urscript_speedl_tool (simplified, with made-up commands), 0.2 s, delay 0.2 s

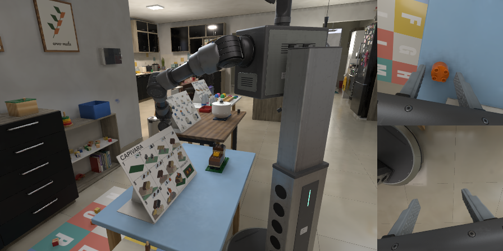R 652 477 1338, 0 100 0, 22 0 98, 74. L -150 589 1228, 0 100 0, 92 0 -40, 51. Base. Camera 619, -1 30 95, 100 3 0

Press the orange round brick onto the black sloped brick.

right: speedl(in_tool([0.000, 0.000, 0.000, 0.00, 0.00, 0.00]), a=5)
right: rq_move(83)
left: speedl(in_tool([0.001, -0.004, 0.004, 0.00, 0.00, 0.00]), a=5)
left: rq_move(136)
set_base([0.000, 0.000, 0.00])
